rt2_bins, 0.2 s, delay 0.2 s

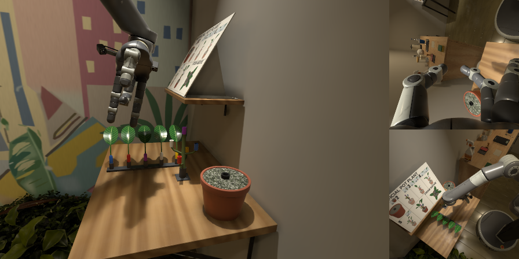R 472 298 331, 7 -84 -53, -30 49 -82, 29, tips 0 -27 176, 30 122 159, 0 25 178, -30 122 159. Camera 639 -162 368, 0 96 -26, 100 1 5

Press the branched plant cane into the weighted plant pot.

0 137 146 114 148 116 146 205 128 128 128 128 128 128 128 128 128 128 128 128
